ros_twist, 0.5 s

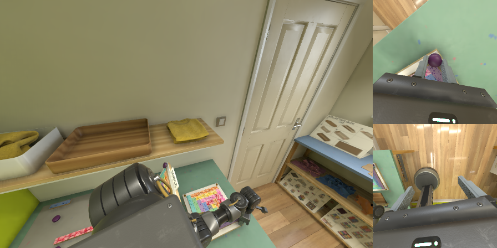R 458 -280 454, 0 0 -100, 0 -100 0, 110. L 540 249 45, 0 0 -100, -82 -58 0, 33. Base. Head 61 28. Camera 94 79 848, 43 77 -47, 87 -49 0

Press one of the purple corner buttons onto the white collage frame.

right_twist: {linear: {x: 0.000, y: 0.000, z: 0.000}, angular: {x: 0.00, y: 0.00, z: 0.00}}
right_gripper: {position: 0.110}
left_twist: {linear: {x: 0.000, y: 0.000, z: 0.002}, angular: {x: 0.00, y: 0.00, z: 0.00}}
left_gripper: {position: 0.048}
cmd_vel: {linear: {x: 0.000, y: 0.000}, angular: {z: 0.000}}
head: {pan: 0.00, tilt: 0.00}
